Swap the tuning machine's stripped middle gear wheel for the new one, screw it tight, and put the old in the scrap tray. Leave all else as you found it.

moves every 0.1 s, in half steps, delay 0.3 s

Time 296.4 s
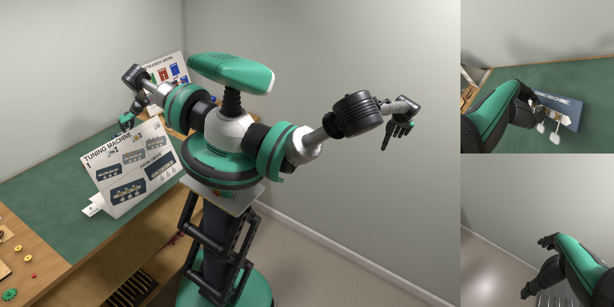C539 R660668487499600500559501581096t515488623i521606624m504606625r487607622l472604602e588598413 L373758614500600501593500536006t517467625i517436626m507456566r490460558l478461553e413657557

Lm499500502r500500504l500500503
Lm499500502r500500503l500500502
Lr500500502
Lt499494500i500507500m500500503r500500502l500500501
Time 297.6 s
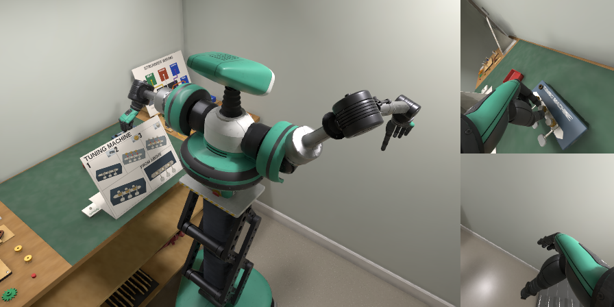C539 R660668487499600500559501581096t515488623i521606624m504606625r487607622l472604602e588598413 L374758613500600500576500565000t515464625i516441626m506456574r490460565l478461560e415669559

L498498501499594498500t503486495i503517494m500500497r500500497
L498498501499596498500m500500497l500500498
L499498503501596497500m500500497r500500497l500500498
L501498502501594497500m500500497l500500498
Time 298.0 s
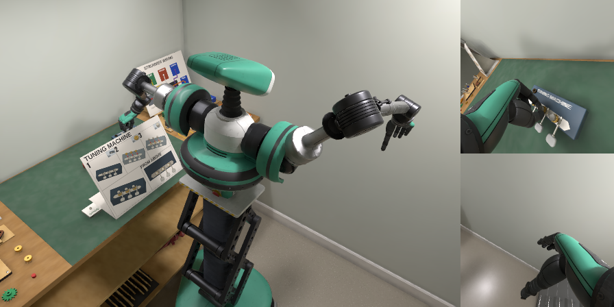C539 R660668487499600500559501581096t515488623i521606624m504606625r487607622l472604602e588598413 L373758613499600500598501518000t514464624i516442626m506456569r490460561l479460555e413652557

L502496503501592497500
L504498502499576498500m500500497r499499498l500499498e488484479
L504498500499542498500
hold
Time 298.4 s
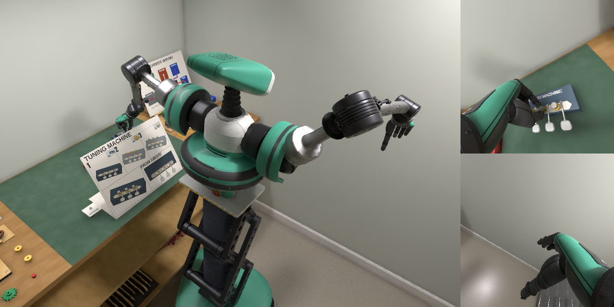C539 R660668487499600500559501581096t515488623i521606624m504606625r487607622l472604602e588598413 L373758613499600500587501451000t515464624i516442626m506456566r491460558l479460553e414641556

Lm500499498r500499499l500499499
hold
L505498501502498499500t501491497i502510497m500500499
L505498501502494499500t500499500i500502500m500501501r500500501l500501500
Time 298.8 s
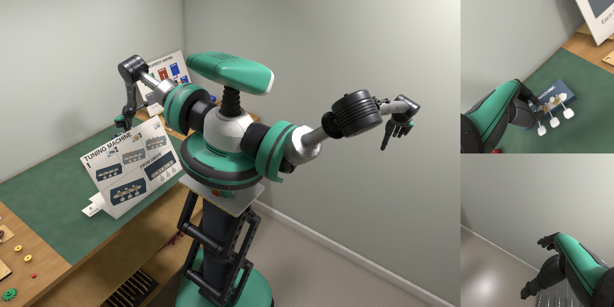C539 R660668487499600500559501581096t515488623i521606624m504606625r487607622l472604602e588597413 L373758613500600499577500436000t515464624i516442626m506456564r490459557l478459552e413640554

L505498501502478499500t500501500i500499500r500501501l500501501
L504498502501446502500t500502500
L502500503501420502500t501502500i500499499
L503502501500406500500t501502500i500498500
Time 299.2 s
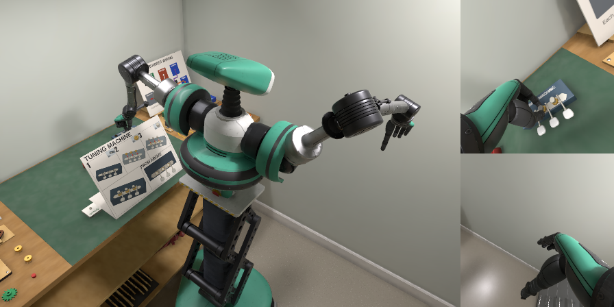C539 R660668487499600500559501581096t515488623i521606624m504606625r487607622l472604602e588597413 L373758613500600500579500438001t515464625i515440627m506456563r490458557l478459551e413640554

L502502499499402498500t500504500i499495499m500500502r500500502l501500502
L502504496497402499500i500497500r500502503l501501504
L503504498498402501500t500502500m500501506r500501505l500501503
L504502500500402500500i500501500m500500504
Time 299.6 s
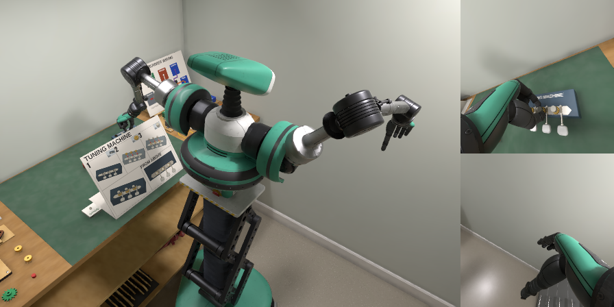C539 R660668487499600500559501581096t515488623i521606624m504606625r487607622l472604602e588597413 L373757614500600501600500498006t515468625i515438626m506456564r490459558l478459552e413647556

L503502498499414498500m500500503l500500502
L504502495497448499500m500500502r500500502
Lm500500502r500500502
Lm500500502r500500502l500500502
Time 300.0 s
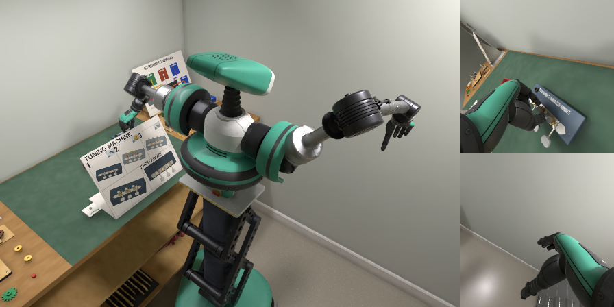C539 R660668487499600500559501581096t515488623i521606624m504606625r487607622l472604602e588597413 L373757614500600501579500561008t515470625i515436626m507456569r490460562l478460556e415667558

Lm500500502r500500502
Lm500500502
Lt500498500i500503500m500500503r500499501l501501501
Lt500494500i501507500l501501501
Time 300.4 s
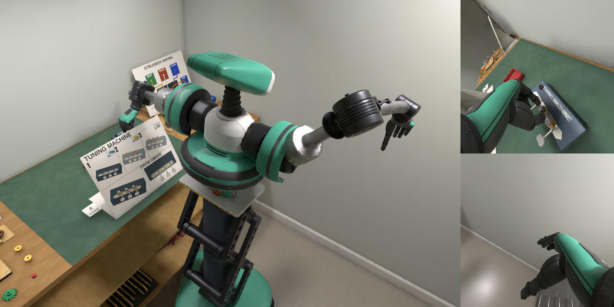C539 R660668487499600500559501581096t515488623i521606624m504606625r487607622l472604602e588597413 L374758613500600500574501567008t515470625i515437626m507457571r490460565l478460558e416670559

L502500499500502500500
Lt500495500i500502499
L502500499502504499500t500495500
L500500500500506500500t500496499i501508498m500500499
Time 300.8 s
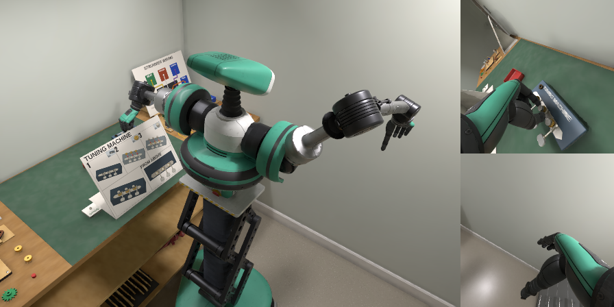C539 R660668487499600500559501581096t515488623i521606624m504606625r487607622l472604602e588597413 L374758613500600499574501567003t515466625i516440626m507457575r490460566l479461559e416670559

L498500501500508500500t500492497i502514497m500500497r500500498l500500498
L498498501500532500500t501487494i503519494r500500497l501500497
L499498503500566500500t501486495m500500497r500500497
L498498501499588498500t502486495m500500497r500500497l501499497
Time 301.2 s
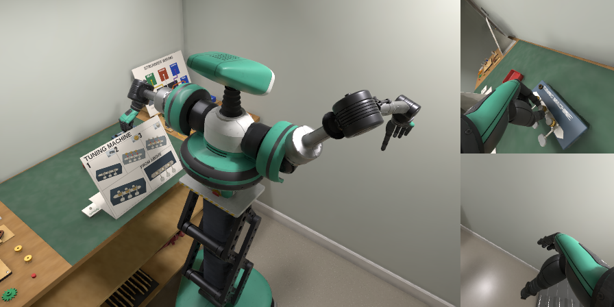C539 R660668487499600500559501581096t515488623i521606624m504606625r487607622l472604602e588597413 L374758613500600500577500564000t515464625i516441626m507457573r490460566l479461559e415668558

L500498500499594498500t503486495m500500497r500500497
L501498502501596497500i503516494m500500497r500500497l500500498
L501498502501596497500m500500497r500500497l500500498
L502496503501594497500
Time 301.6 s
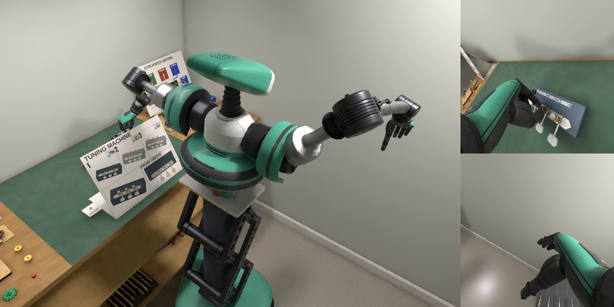C539 R660668487499600500559501581096t515488623i521606624m504606625r487607622l472604602e588597413 L373758613499600500599501513000t514464624i516443626m507457569r490460561l479460555e413651557

L502496503499592498500m500500497r500499497l500499498e493474483
L505498501499566498500
L506498499501530497500m500500497
Lt503486495m500499498r499499499l500499499
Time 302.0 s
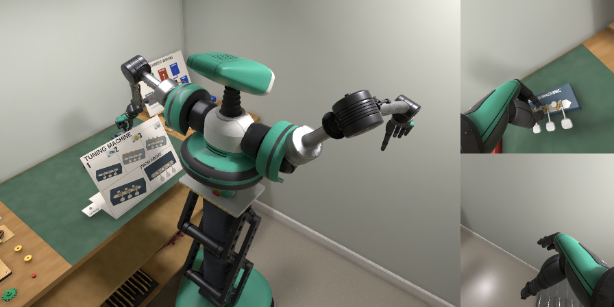C539 R660668487499600500559501581096t515488623i521606624m504606625r487607622l472604602e588597413 L373758613499600499585500447000t514464624i516442626m507456566r491460558l479460553e414641556

hold
Lt502488496i502515494m500499499
L505498501502496499500t501495499i501507498
L505498501502492499500t500501500i501500500m500501501r501501500l500501500
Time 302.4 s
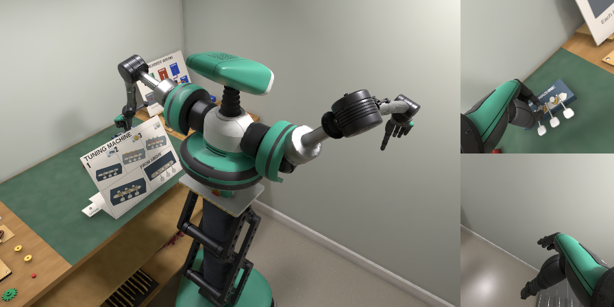C539 R660668488499600500559501581096t515488623i521606624m504606625r487607622l472604602e588597413 L373758613500600499577500436000t515463624i516442626m507456563r490458557l478459551e413640554

L504498502501466502500t500501500i500499500m500501501
L504498502501430502500t500502500i500499500
L503500501500408500500t501502500i500499500
L503502501500402500500t501503500i500497500
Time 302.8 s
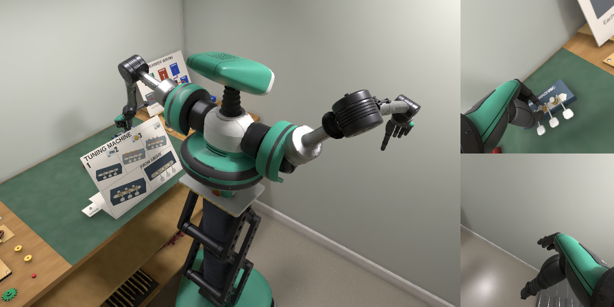C539 R660668487499600500559501581096t515488623i521606624m504606625r487607622l472604602e588597413 L373758613500600500579500439001t514464624i516440627m507456564r490459557l478459551e413640554

L502504499498400501500t500504500i499496499m500501504r499500503l500500502
L502504499498400501500t500502500i499498499r500501504l501501505
L503502498499402498500t500501500r500500507
L503500498500404500500i500501500m499500506r500500505
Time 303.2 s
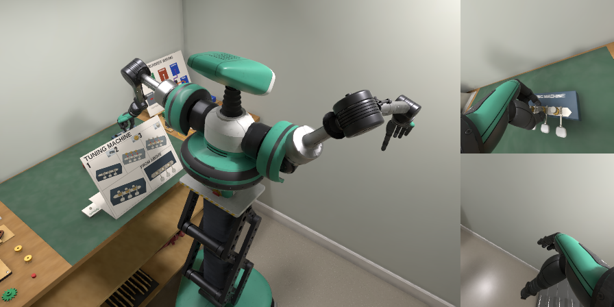C539 R660668487499600500559501581096t515488623i521606624m504606625r487607622l472604602e588597413 L373757614499600501600501507006t515468624i516437626m507456565r491459557l478460552e413649557

L504502495500430500500l500500502
L505504493497466499500r500500502
Lm500499502r500500502l500500502
Ll500500502
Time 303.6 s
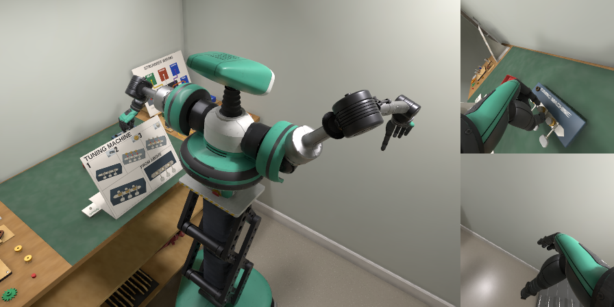C539 R660668487499600500559501581096t515488623i521606624m504606625r487607622l472604602e588597413 L374758614500600500576500564007t515469624i515436626m506457572r490460564l479460557e415668558

L500500500
Lm500500501
Lt500497500i500505500
L500500500500502500500t500496500i500506500
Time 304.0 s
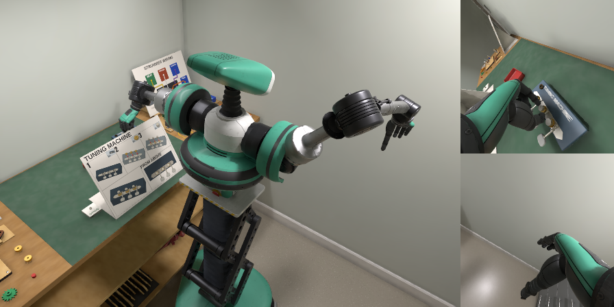C539 R660668487499600500559501581096t515488623i521606624m504606625r487607622l472604602e588597413 L374758613500600500574501567007t515469624i515437626m506456574r490460566l478461559e416670559

L500498500500504500500t501496500i501507499
Lt500496500i500502499
L500500500502504499500t500496500
L501500502502506499500t500497499i501506498
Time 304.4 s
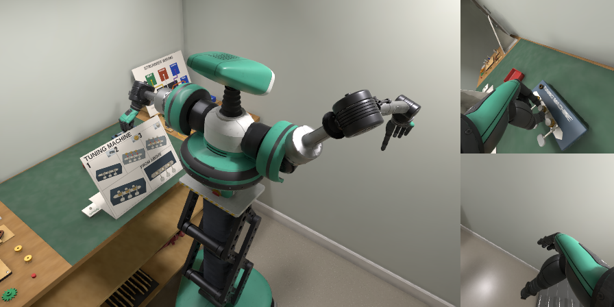C539 R660668487499600500559501581096t515488623i521606624m504606625r487607622l472604602e588597413 L374758613500600499574501567002t515466624i515440626m506457574r490460566l478460559e416670559

L501498502500518500500t501493497i502512496m500500497r500500498l501500499
L498498501500550500500t502488495i503518494r500500497l501500497
L498498501500578500500m500500497
L500498500500592500500m500500497r500500497l500500498
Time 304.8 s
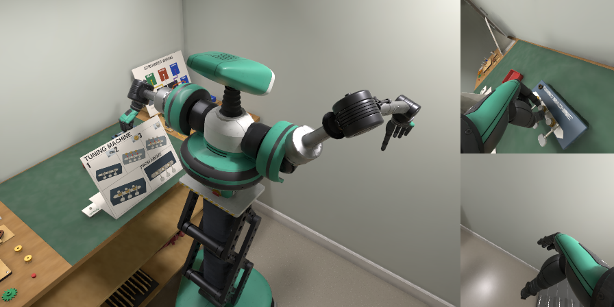C539 R660668487499600500559501581096t515488623i521606624m504606625r487607622l472604602e588597413 L374758613500600500579500561000t515464624i516440626m506456574r491460565l479461559e415667558

L500498500499596498500t502487496i503515495m500500497r500500497l500500498
L501496502499596498500m500500497l500500498
L501496502499594498500m500500497r499500497l500499498e504446491
L502496503501592497500
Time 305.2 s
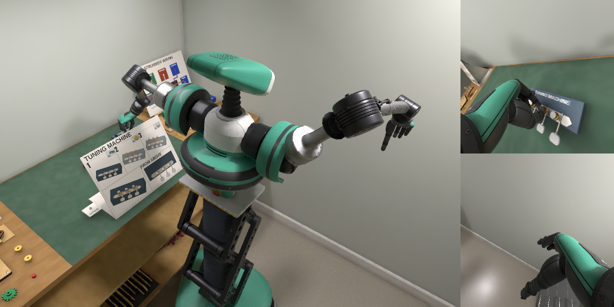C539 R660668487499600500559501581096t515488623i521606624m504606625r487607622l472604602e588597413 L373758613499600500599501513000t515464624i516442626m506456570r491460562l479460556e413653557

L504498502501582497500m500500497r500499497l500499498
L505498501501550497500
Lt499488496i502516494m500500497r500499498l500499498
hold
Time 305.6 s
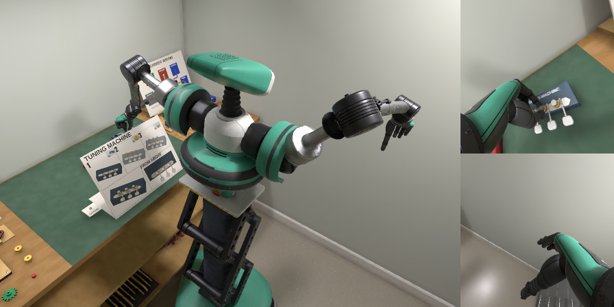C539 R660668487499600500559501581096t515488623i521606624m504606625r487607622l472604602e588598413 L373758613499600499582500442000t517463624i517442626m506456566r490460558l478459553e414640555

hold
L507498505502496499500t499493497i502511496m500499499r500499500
L507498505502486499500t500498499i501503499m500500501r500499500
L506498506503456501500t500501500i500499500m500500501r500500501
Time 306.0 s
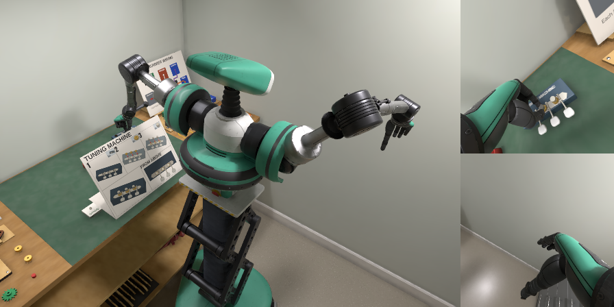C539 R660668487499600500559501581096t515488623i521606624m504606625r487607622l472604602e588598413 L373758613499600499577500436000t516463624i516441626m506456564r490459557l478458551e413640554

L503498505503426501500t501502500r500501500
L504500502500408500500t501502500i500499500
L503502501498402501500t501502500i500498500
L503504501500402500500t500503500i499497499
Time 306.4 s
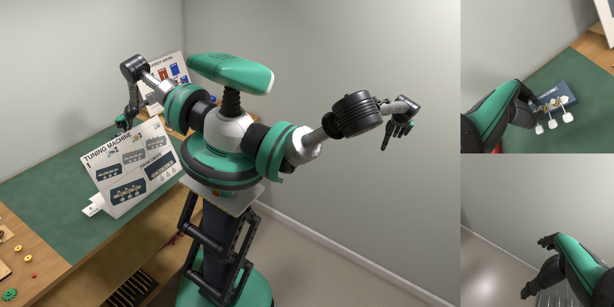C539 R660668487499600500559501581096t515488623i521606624m504606625r487607622l472604602e588598413 L373757613499600501591501460002t516465624i516439626m506456564r490459557l478458551e414641556

L502504499500402500500t500501500
L502502499499402498500t500501500i500498500m500501501r500500502l500501501
L503500498499406498500t499501500i500499500m500501505r500500504l501502503
L504502495499436498500r500501503l501503503
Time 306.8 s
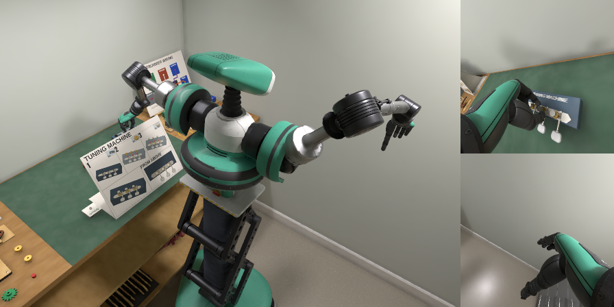C539 R660668487499600500559501581096t515488623i521606624m504606625r487607622l472604602e588598413 L374758614499600501598501519006t516467624i515437626m507456564r490459557l478458551e413649557

Lt499501501i500501500r500501506l501501505
L501500497498494501500t499501501m500500502
Lm500500502r500499503l500500502
Lm500500502r500500502l500500502
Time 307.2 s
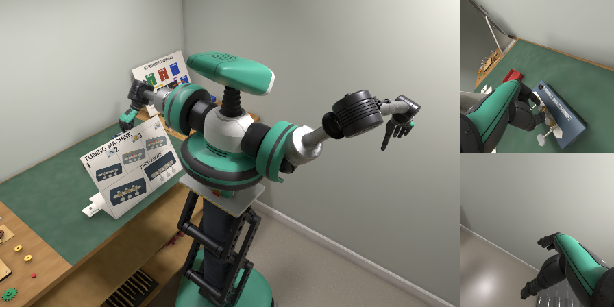C539 R660668488499600500559501581096t515488623i521606624m504606625r487607622l472604602e588598413 L374758613500600500574500567007t516468624i515436626m507457569r490460560l479461554e415669558

Lt500497500i500504500m500500504r500500502l500500502
L500502500500502500500t500494500i501506500
L500500500500504500500t500494500i501507500
L502500499500504500500t500494500i500502500
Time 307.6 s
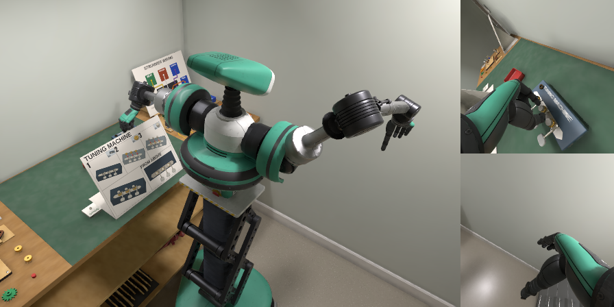C539 R660668487499600500559501581096t515488623i521606624m504606625r487607622l472604602e588598413 L374758613500600500574500567006t515468625i515437626m507457572r491460566l479461559e416670559

L502500499500504500500t500497499i500505499
L500500500500504500500t501492497i502510496m500500499r499499498l500500499
L500500500500510500500t501487495i503516494m500500497r500500497l500500497
L499498503500540500500t501485495i503516494r500500497l501500497
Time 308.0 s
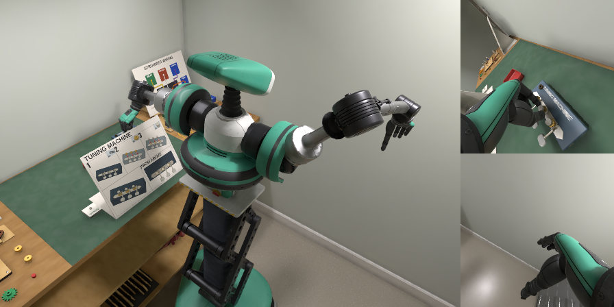C539 R660668487499600500559501581096t515488623i521606624m504606625r487607622l472604602e588598413 L374758613500600500575500566001t515464625i516440627m507457574r491460566l479461559e415669558

L499498503500572500500t501486495m500500497r500500497
L498496501502590499500m500500497r500500497l501499498
L498498501501594497500m500500497r500500497l500500498e499412494
L498498504499596498500t499487495m500500497r500500497l500500498
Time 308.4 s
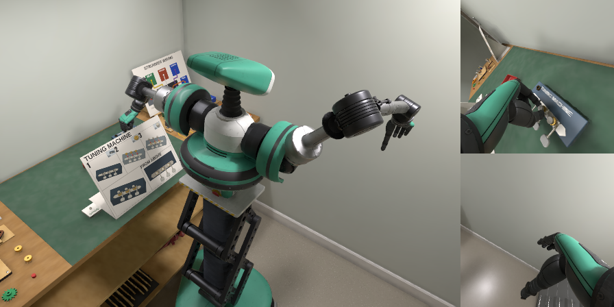C539 R660668487499600500559501581096t515488623i521606624m504606625r487607622l472604602e588598413 L374758613499600499587501549000t515463624i516441626m507457571r490460563l479461557e414665558

L499496505500596500500t497487495m500500497r500500497l500500498
L499496503500594500500
L502496503501590497500m500500497r500499498l500499498
L503498501501562497500t497488496i502514495e489488481
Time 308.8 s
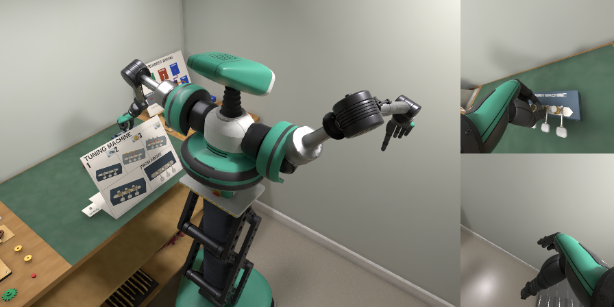C539 R660668487499600500559501581096t515488623i521606624m504606625r487607622l472604602e588598413 L373758613499600500599501484000t518463624i516441626m507457567r490460559l479460554e413647557

L504498500499526498500t496492498i501510497m500499498
Lt497492497i501511496r499499499l500499499
Lt498491497i502514495m500499499
Lt499492497i502513496
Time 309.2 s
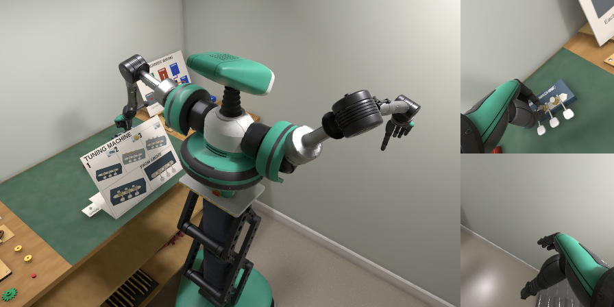C539 R660668487499600500559501581096t515488623i521606624m504606625r487607622l472604602e588598413 L373758613500600500577500436000t516463624i516441626m507456564r491459557l479459552e413640554

Lt500497499i501505499
Lt500501500i500499500m500501500r501501501l500501501
Lt500501500i500499500
Lt501502500i500499499
Lt501503500i500499499
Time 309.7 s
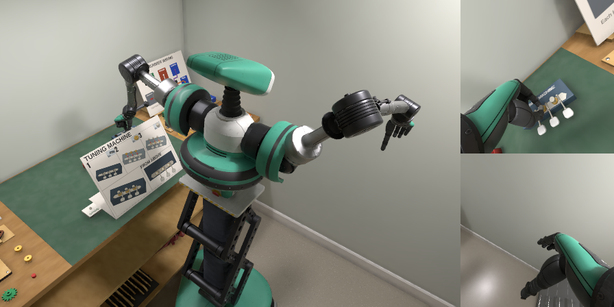C539 R660668487499600500559501581096t515488623i521606624m504606625r487607622l472604602e588598413 L373758613499600499577500436001t515463624i515440626m507455563r490459557l478459551e413640554

Lt500505500i499497499m500500501
Lt500505500m500500504r499500503l501501502
Li500499500r500501504l501501505
Lm499500508r500500506
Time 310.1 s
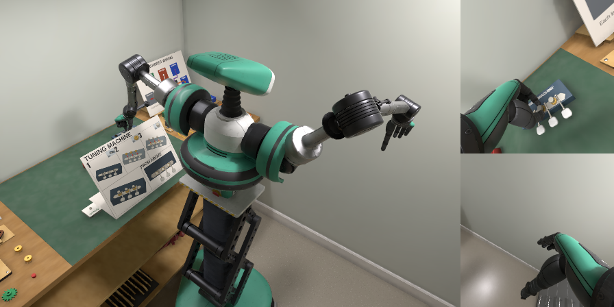C539 R660668487499600500559501581096t515488623i521606624m504606625r487607622l472604602e588598413 L374758613500600500577500436003t515465624i515437626m507456563r491460557l478459552e413640554

L500500500500498500500i500501500r500500505l500501503
L498500501501474502500l500500502
L499500503502442503500i500501500m500500502l500500502e504514511
L501500502500416504500m500500502r500500501
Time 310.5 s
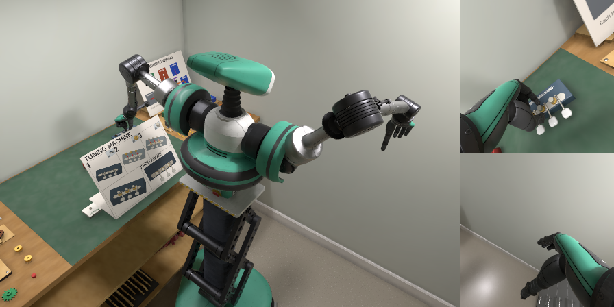C539 R660668487499600500559501581096t515488623i521606624m504606625r487607622l472604602e588598413 L374758613500600500577500436009t515470624i515435626m506457570r491460563l479461557e413640554

L503500501500402504500l500500501
L503502501500398504500
L503502501500398504500
L503500501499404505500
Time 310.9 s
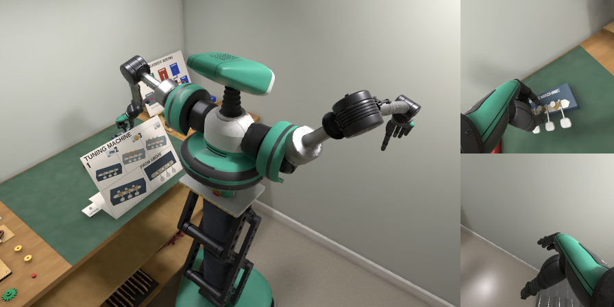C539 R660668487499600500559501581096t515488623i521606624m504606625r487607622l472604602e588598413 L373758614498600500595502467009t515470624i515435626m506457573r490460565l479461559e414643556

L502500499498416504500
L501502497499446503500
L501502497
L500498500501496502500
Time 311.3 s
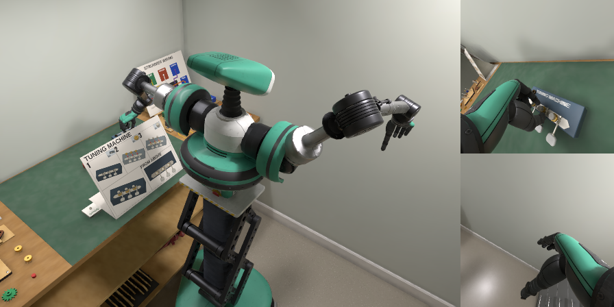C539 R660668487499600500559501581096t515488623i521606624m504606625r487607622l472604602e588598413 L374758614496600498589505545008t515470624i515435626m506457574r490460566l478461559e414665558

hold
hold
hold
L498500501i500503500
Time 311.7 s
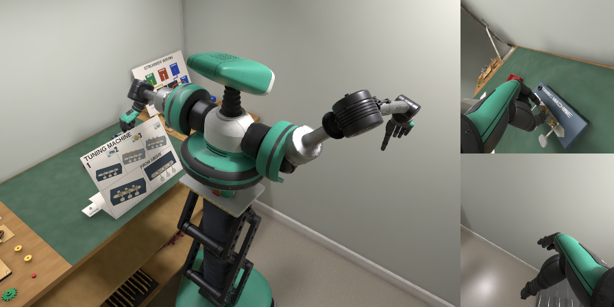C539 R660668487499600500559501581096t515488623i521606624m504606625r487607622l472604602e588598413 L374758613496600497581505559008t515470624i515435626m506457574r490460566l478461559e415668558

Lt500496501i501506500
Li501506500
Lt500495500i501506500
Lt500494499i500501499
L500500500500506500500t500494499
